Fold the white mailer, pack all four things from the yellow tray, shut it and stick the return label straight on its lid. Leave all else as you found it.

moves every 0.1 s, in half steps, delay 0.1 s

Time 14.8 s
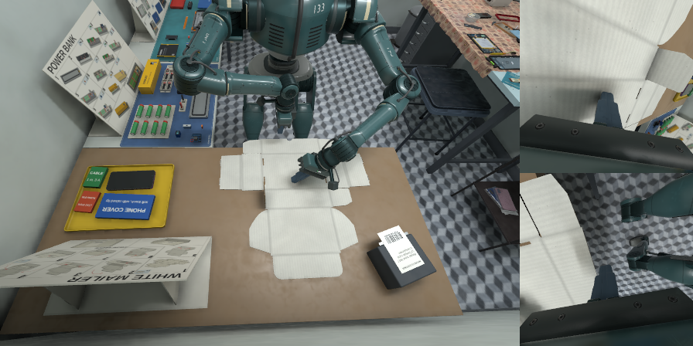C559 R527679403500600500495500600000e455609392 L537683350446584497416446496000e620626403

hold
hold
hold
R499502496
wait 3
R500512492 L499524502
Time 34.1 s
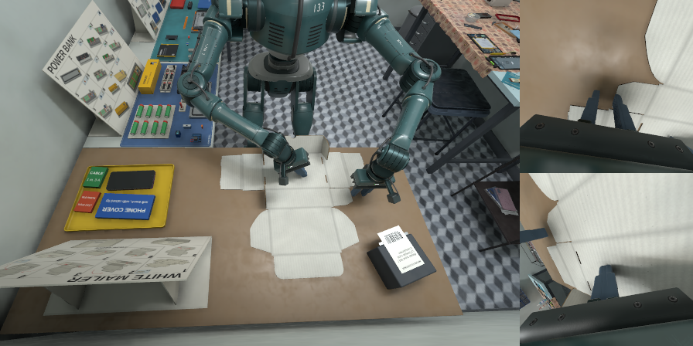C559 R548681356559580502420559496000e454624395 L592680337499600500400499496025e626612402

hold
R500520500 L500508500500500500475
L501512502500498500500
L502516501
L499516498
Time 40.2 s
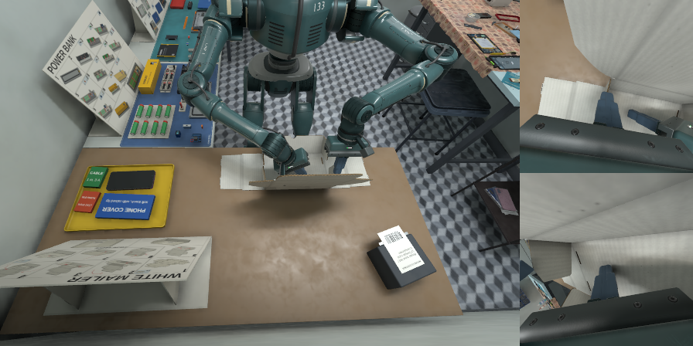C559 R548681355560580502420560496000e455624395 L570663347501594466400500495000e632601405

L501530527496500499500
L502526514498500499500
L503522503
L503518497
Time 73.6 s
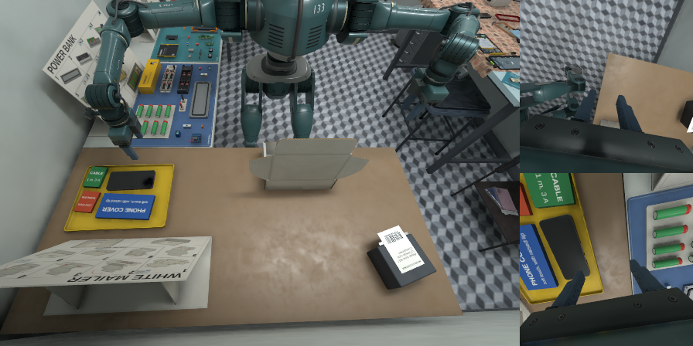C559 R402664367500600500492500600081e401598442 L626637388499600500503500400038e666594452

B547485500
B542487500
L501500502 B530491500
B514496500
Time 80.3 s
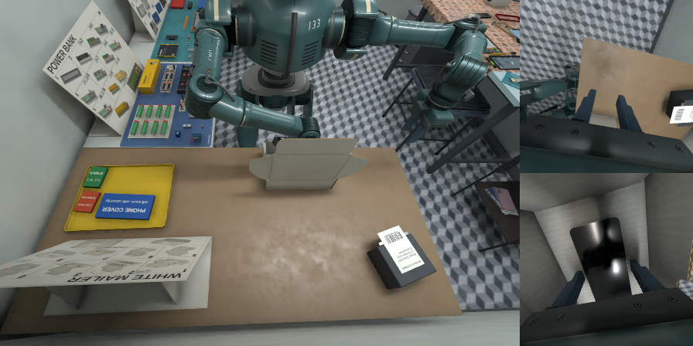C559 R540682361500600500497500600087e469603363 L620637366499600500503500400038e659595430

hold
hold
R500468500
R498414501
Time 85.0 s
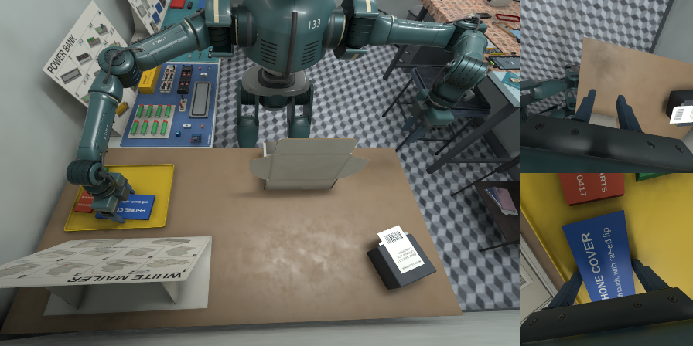C559 R399682322500600500503500600089e408605393 L620637366499600500503500400038e659594430

hold
R500500500500500500495
hold
hold
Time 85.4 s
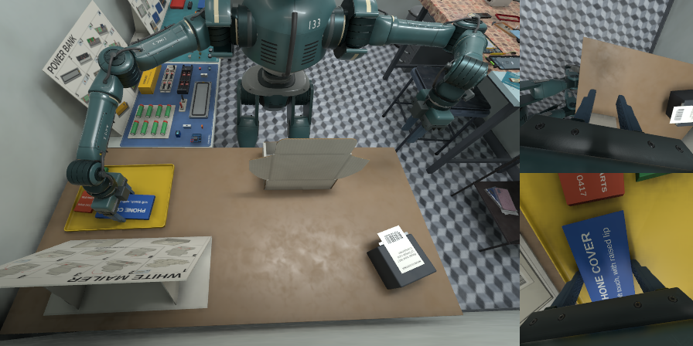C559 R399682322500600500503500600082e408605393 L620637366499600500503500400038e659594430

R500500500500500500495
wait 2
R500444500
R504390501500500500505
R528378513
R557400528e477454537
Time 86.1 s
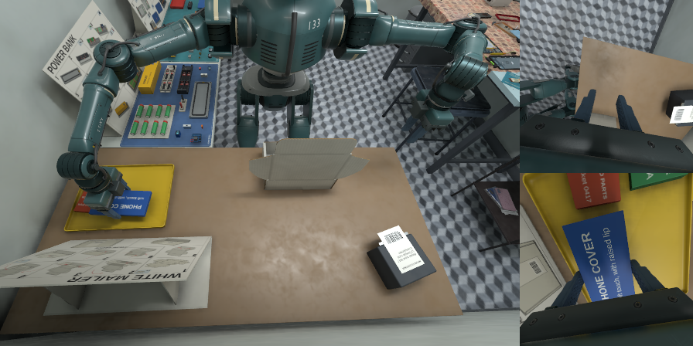C559 R399670322500600500503500600082e406600395 L620637366500600500503500400038e659594430

R586436541502498499500
R609468551502498499500
R619488555500498500500
R619494557
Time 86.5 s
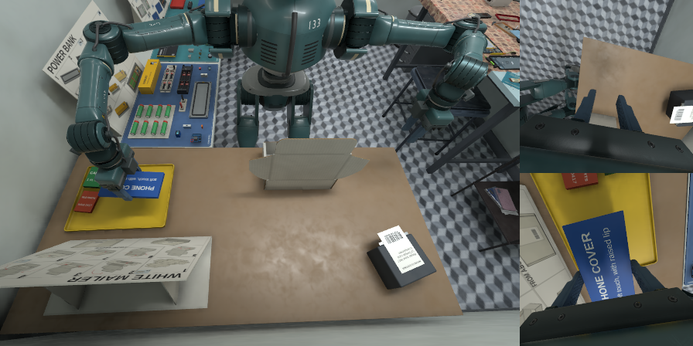C559 R417655330500600500502500600082e402594403 L620637366499600500503500400038e659594430

R622496558501498498500
R623496558501496498500e504490493
R623496558e515484477
R621496556502498499500
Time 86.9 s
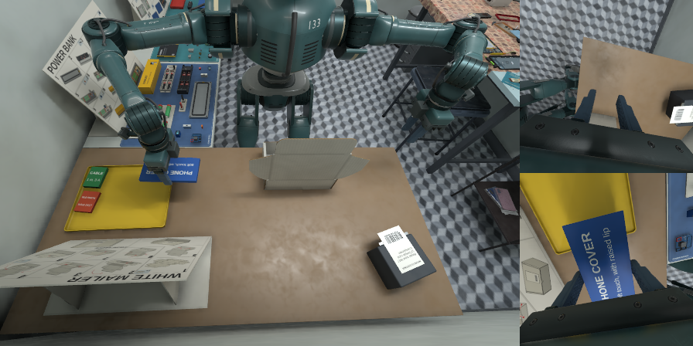C559 R442654342500600499500501600082e401593405 L620637366500600500503500400038e659594430

R622498558502498499500
R623498556
R626498553501496498500
R628498544e567480426
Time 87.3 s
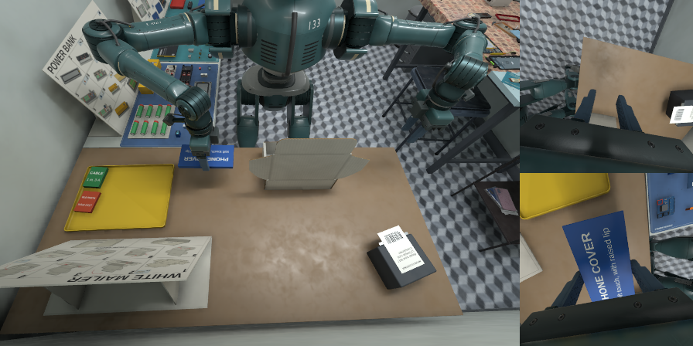C559 R468653354499600500499500600082e407590396 L620637366500600500503500400038e659594430

R631500533e586478419
R630502521500500500500
R633504508
R632506499
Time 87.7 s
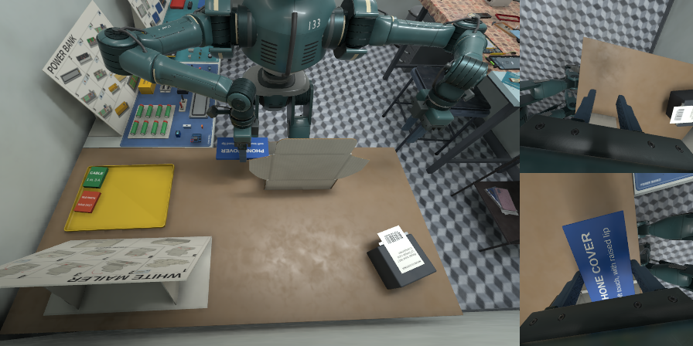C559 R496653362499600500497500600082e425586379 L620637366500600500503500400038e659595430

R633508495
R631514493e625504458
R623532494
R608560493
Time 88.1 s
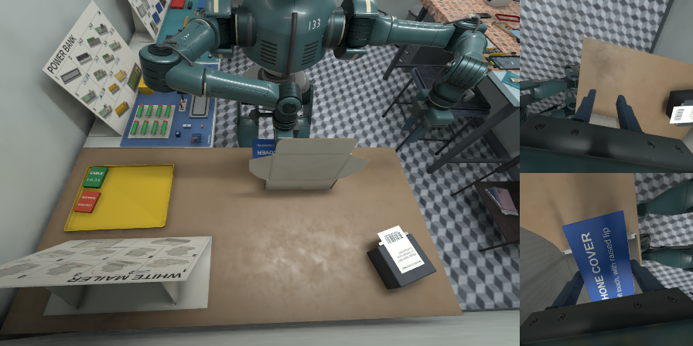C559 R525654361499600501497499600082e452586366 L620637366500600500503500400038e659594430

R567594494
R526612495
R503588497
R499550496
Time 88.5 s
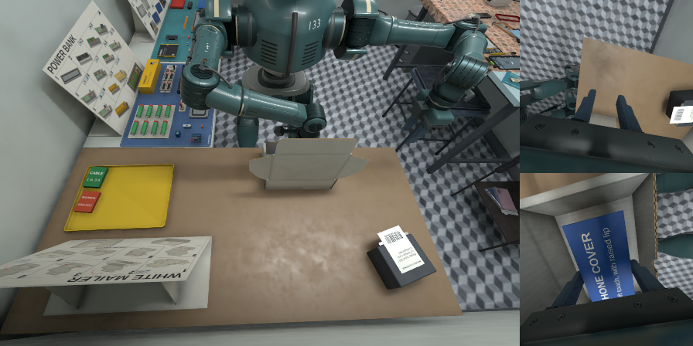C559 R540672361499600501497499600082e469597363 L620637366500600500503500400038e659595430

R499524498
R500514500
R498506499
hold
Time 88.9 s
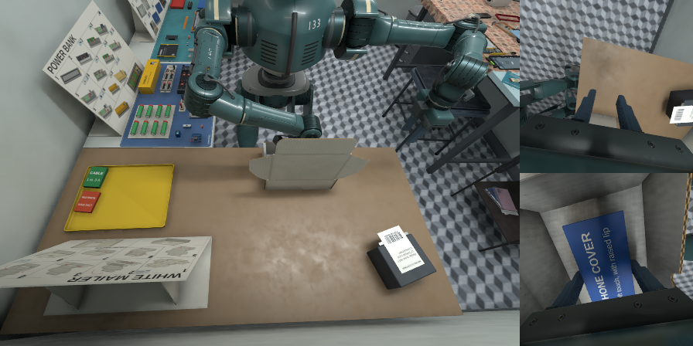C559 R540680360500600500497500600082e469601363 L620637366500600500503500400038e659595430

hold
hold
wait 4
R498502501500498500514
R498502501500500500511
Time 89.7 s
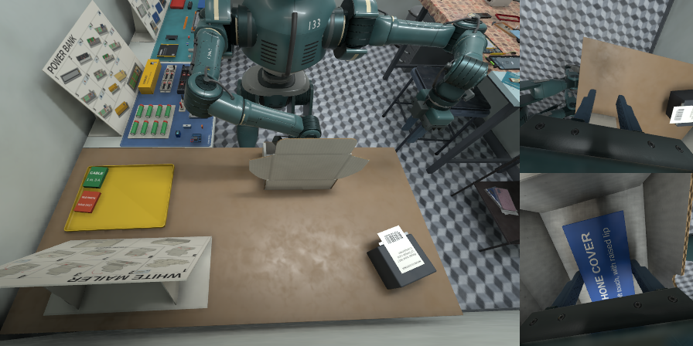C559 R540680360500600500497500600082e469601363 L620637366499600500503500400038e659595430

R501500502
hold
R500468500
R498416501
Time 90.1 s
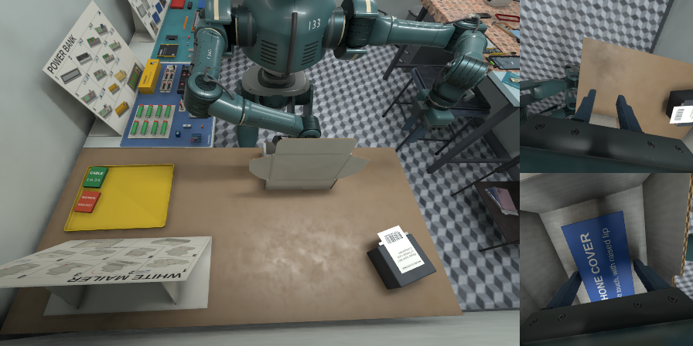C559 R540680361500600501497499600093e469601363 L620637366499600500503500400038e659595430

R480386501
R447390504e437432511
R412418505e408446519
R386456506e388470528
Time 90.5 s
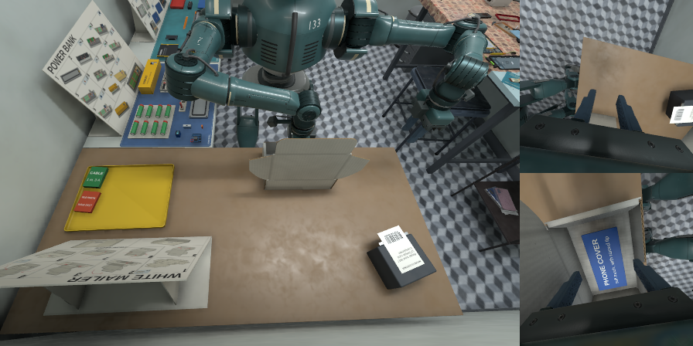C559 R532657361500600500497500600093e461590364 L620637366499600500503500400038e659594430

R371482506e376486540
R367492505
R362496504501502502500
R362498502501508502500
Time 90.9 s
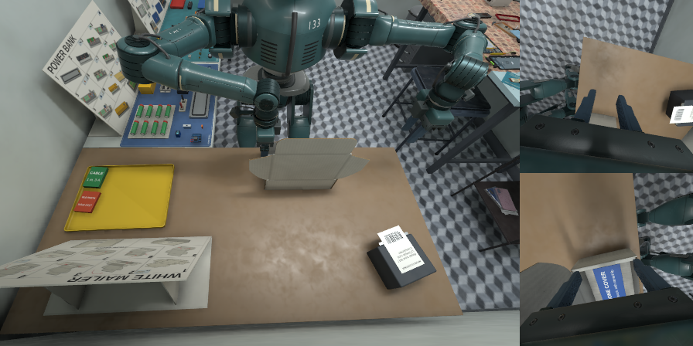C559 R505653362501600500497500600093e435585373 L620637366499600500503500400038e659594430

R363498498501518502500
R364502495501528502500
R365504491502536501500e417518597
R362506488502546501500e428518600
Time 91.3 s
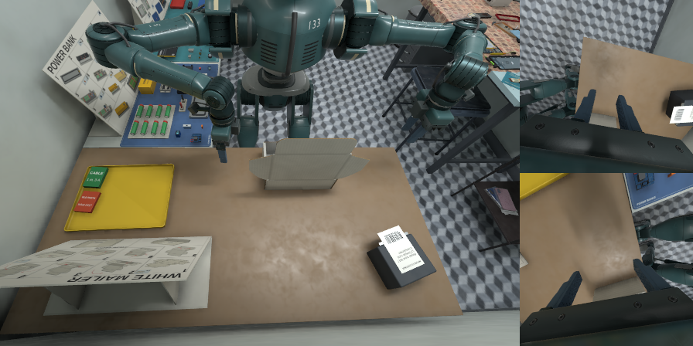C559 R476652362500600500513500599093e411589391 L620637366499600500503500400038e659594430

R363506485501552502500e441522597
R367506484501552502500e454524589
R367506482501552502500e467522577
R365506483501552502500
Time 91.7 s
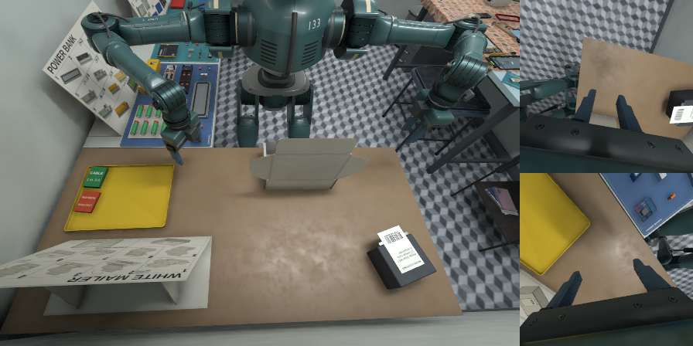C559 R447653358501600500549500587093e397593412 L620637366499600500503500400038e659594430

R365508485501552502500
R365508485501552502500
R367506482501552502500
R367504482499554502500
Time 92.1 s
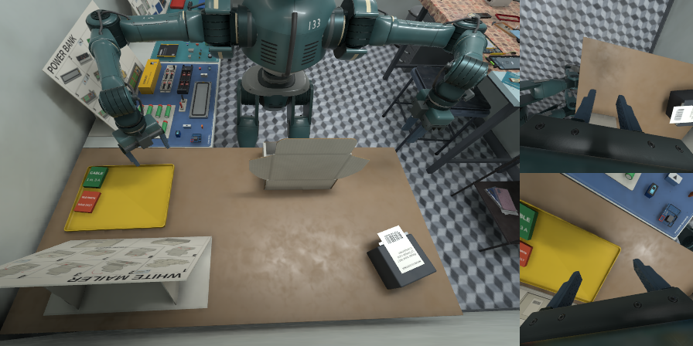C559 R418655355501600500578499562093e393597425 L620637366499600500503500400038e659595430

R365506483499554502500
R365506483501552502500
R369508482501552502500
R367510482499552502500e510490462
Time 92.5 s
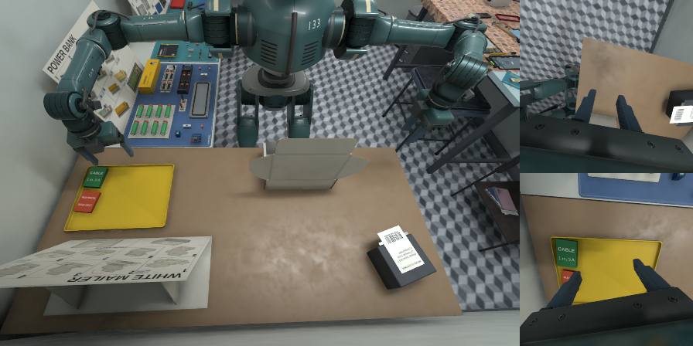C559 R388656351501600500596499527093e393598426 L620637366499600500503500400038e659595430

R384532484499546504500e512488453
R410566487499534504500e513502447
R445570490499520502500
R476538494
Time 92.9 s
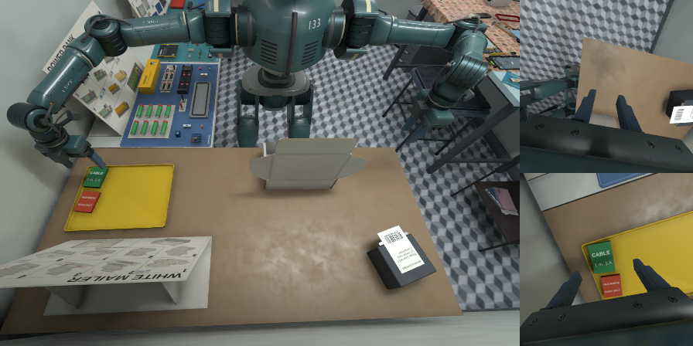C559 R366665349501600501600499497093e395597417 L620637366500600500503500400038e659594430

R495508497499502502500
hold
hold
hold
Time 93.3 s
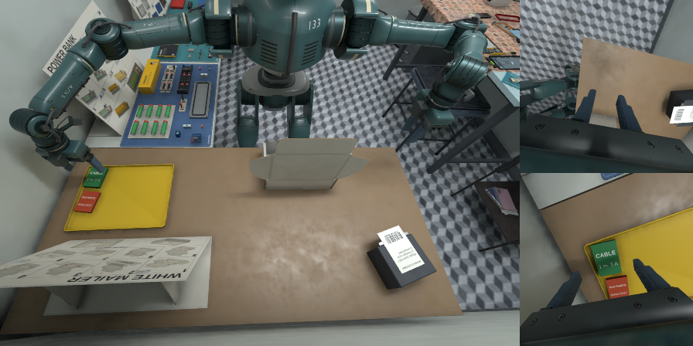C559 R365668348500600500600500495093e396599415 L620637366499600500503500400038e659594430

hold
R499504498500500500495
R499506498
R500508500
R500508500500500500495
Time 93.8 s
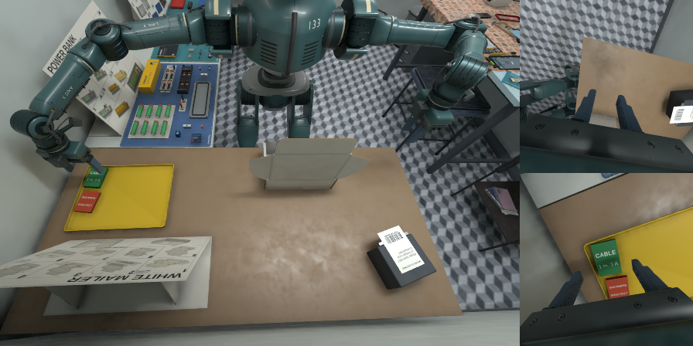C559 R365669348500600500600500495088e396599414 L620637366500600500503500400038e659594430

R500508500
R500510500500500500495
R500520500
R500530500500500500495
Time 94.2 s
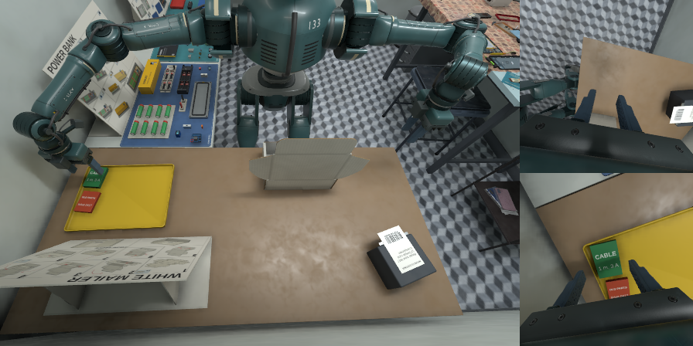C559 R365671348500600500600500495078e396599414 L620637366499600500503500400038e659594430

R500534500
R500530500500500500495
R500524500
R502518499500500500495
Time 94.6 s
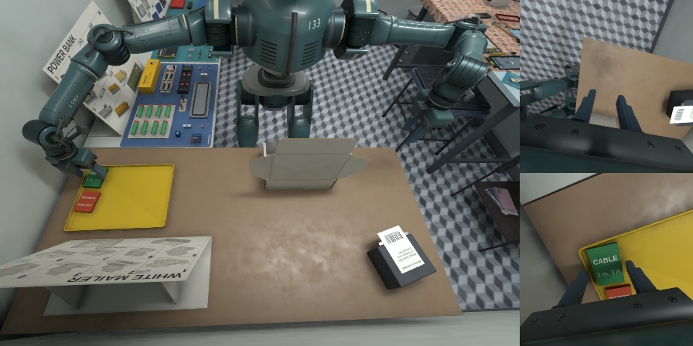C559 R365678348500600500600500495068e397601412 L620637366500600500503500400038e659594430

R510510499
R518504499500500500495
R520500499
R522500498500500500495
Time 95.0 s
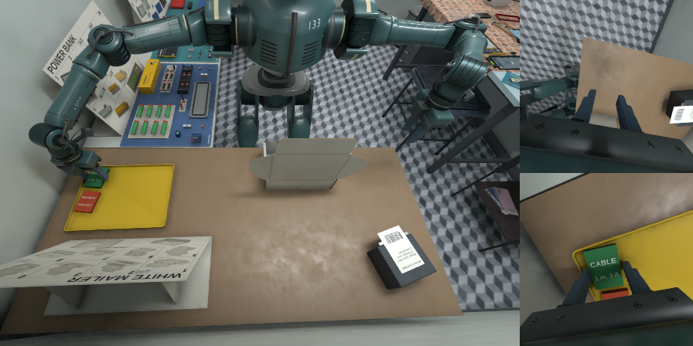C559 R367680348500600500600500495058e397602412 L620637366499600500503500400038e659594430

hold
R504496501500500500495
R500484500
R500466500
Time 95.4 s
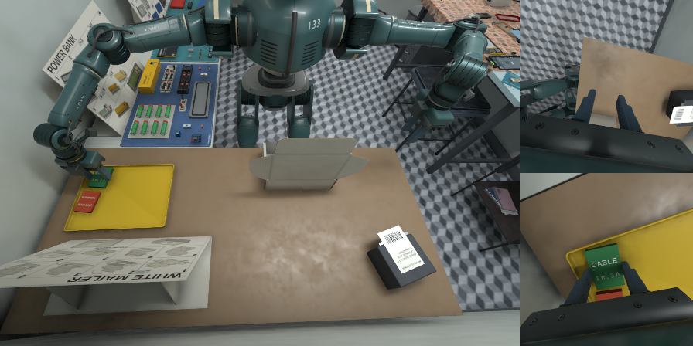C559 R370679347500600500600500495053e397601413 L620637366500600500503500400038e659594430

R500448500
R500440500
R500462500
R500488500
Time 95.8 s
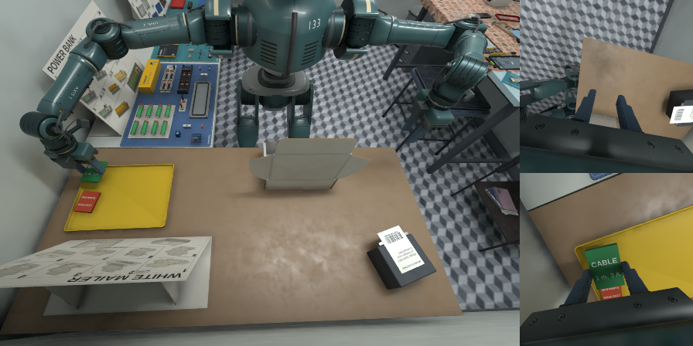C559 R369668348500600500600500495053e396599416 L620637366499600500503500400038e659594430

hold
hold
hold
R513448501500494500500
R534402503500486500500
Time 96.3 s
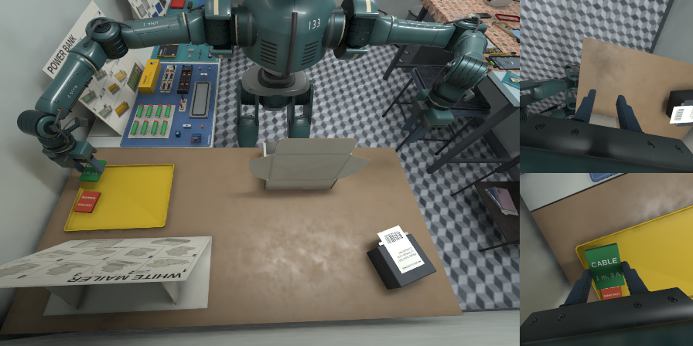C559 R369668348500600500600500495053e395599416 L620637366500600500503500400038e659594430

R573414511500470500500
R610456516502456499500
R631482518502446499500
R638492519501444498500
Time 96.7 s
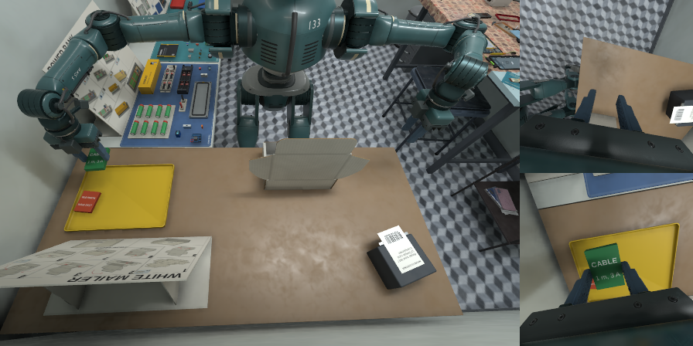C559 R384652349499600500599501516053e393597424 L620637366500600500503500400038e659594430

R640496520501444498500
R638498519501444498500
R638498519501444498500e507488479
R640498518501444498500e510478466
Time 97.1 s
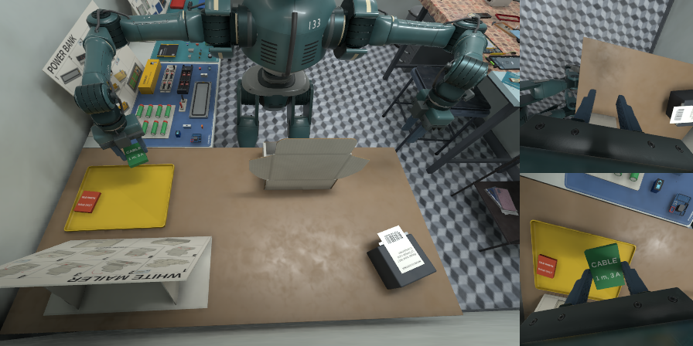C559 R413651353499600500584501554053e393598425 L620637366500600500503500400038e659594430

R638496519499446498500e514480453
R638498519499444498500e518482443
R638498519501444498500e530478426
R640496518501444498500e541470414
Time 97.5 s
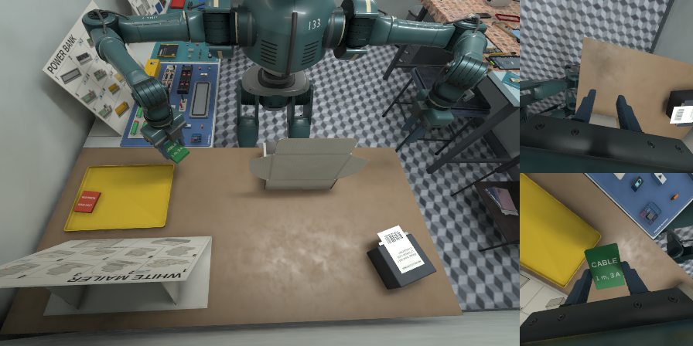C559 R443650357499600499555501584053e396594416 L620637366500600500503500400038e659594430

R640496518501444498500
R639498516499446498500
R639500514499456498500
R640500512502464499500
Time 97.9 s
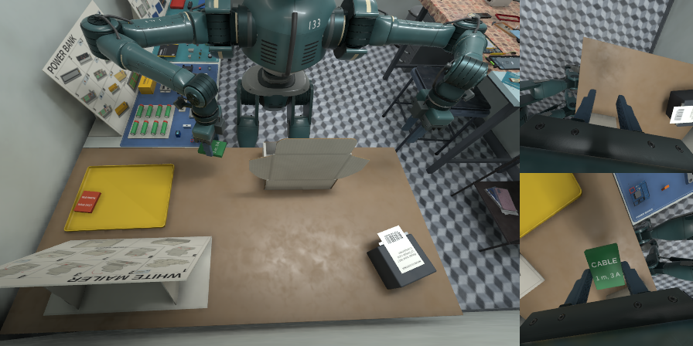C559 R472650361499600499517501599053e407588396 L620637366500600500503500400038e659594430

R638502506502476499500e609478406
R639504502499486498500
R638504498
R638504496499498498500
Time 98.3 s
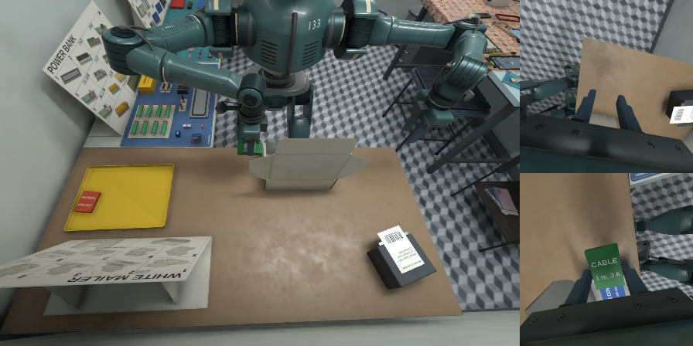C559 R502650362499600500498500600053e430584376 L620637366500600500503500400038e659595430

R640506495
R638508496e634504468
R633522495e634510480
R625542495
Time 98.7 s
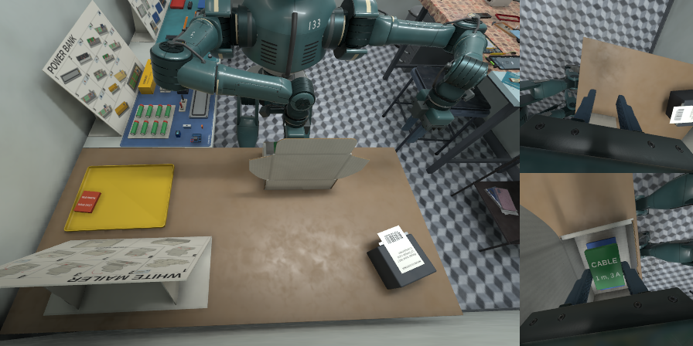C559 R532651362499600500497500600053e458584366 L620637366500600500503500400038e659594430

R584580496
R540606495
R512586497
R501548498
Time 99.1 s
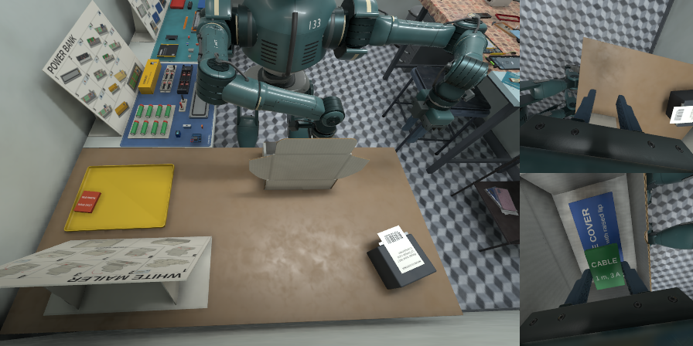C559 R550667361499600500497500600053e478593364 L620637366500600500503500400038e659594430

R499524498
R499516498
hold
hold
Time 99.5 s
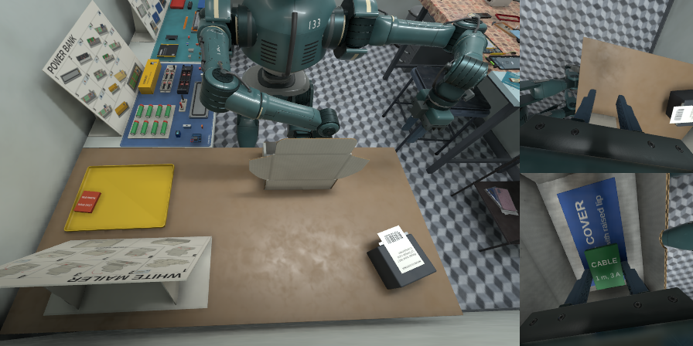C559 R551674361500600500497500600053e479598364 L620637366500600500503500400038e659594430

hold
R501500502500500500531
hold
R500500500
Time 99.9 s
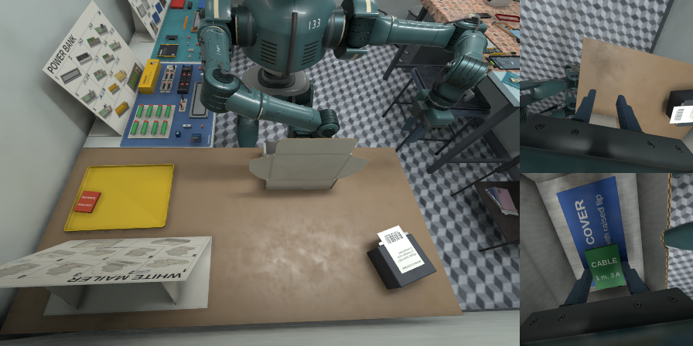C559 R551674361500600500497500600057e479598364 L620637366499600500503500400038e659594430

hold
hold
hold
R498470501
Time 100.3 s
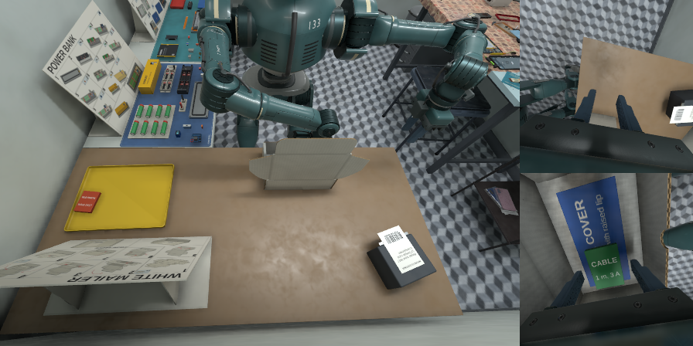C559 R551674361500600500497500600084e479598364 L620637366499600500503500400038e659594430

R496414501
R471388502
R431404504
R393436504
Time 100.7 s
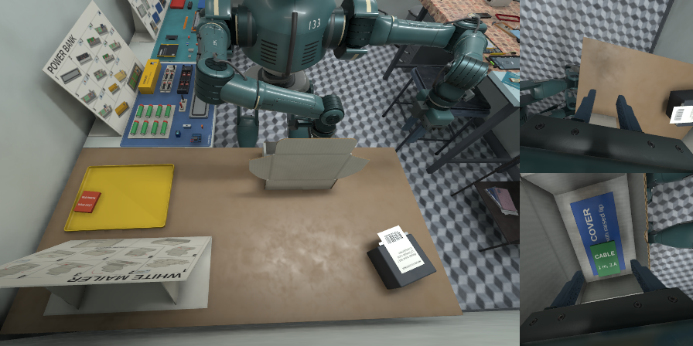C559 R549660361500600499497501600084e475590364 L620637366499600500503500400038e659594430

R372468504
R364488504
R360496505e364494541
R360498505e370496554
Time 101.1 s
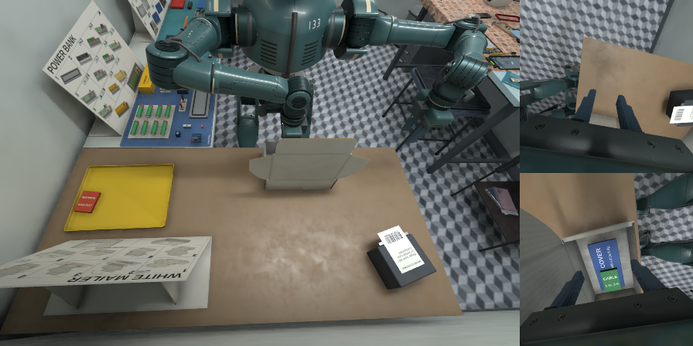C559 R523650362500600499497501600084e449584368 L620637366499600500503500400038e659594430

R362498502e375504565
R362500496501500504500e386508575
R360502486502502508500
R361504478503502510500
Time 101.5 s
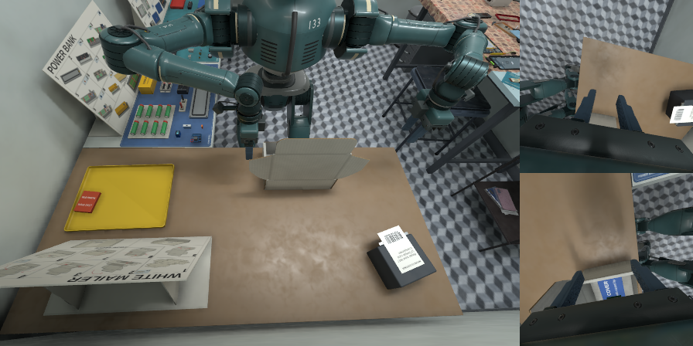C559 R494650362500600499497501600084e422584381 L620637366499600500503500400038e659594430

R363508469501502512500
R361510461502504514500
R364512456502504516500e460512552
R363512454501504518500e470508543
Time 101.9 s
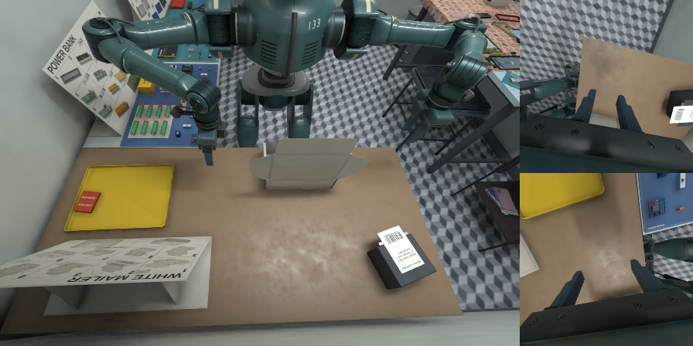C559 R464651356493600500499500600084e406589397 L620637366499600500503500400038e659594430

R363510454501504518500e480508532
R366512456500504516500e485508527
R364512456500502516500
R366510456500502516500
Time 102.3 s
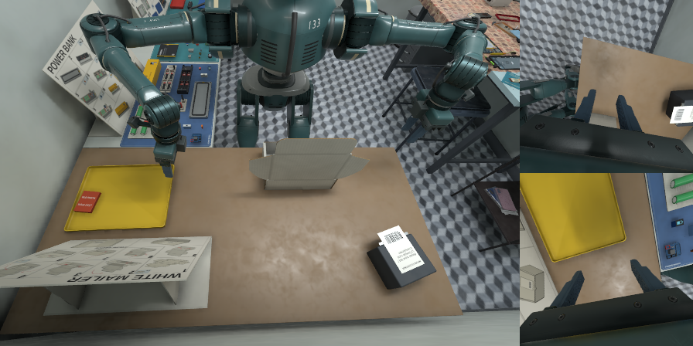C559 R435653346481598501502499600084e401590405 L620637366499600500503500400038e659595430

R363510454500504516500
R365510454500504516500
R363510454500504516500
R361512455500502516500
